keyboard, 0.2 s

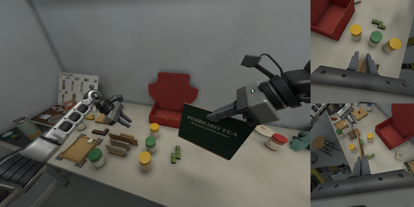R 173 203 233, -55 75 36, 54 0 84, 2. L -141 395 394, 61 79 6, -4 11 -99, 22. Base. Camera 1359, 0 56 83, 100 0 0

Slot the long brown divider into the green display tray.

R> x2 L> a12 f20 s4 k3 e6 j3
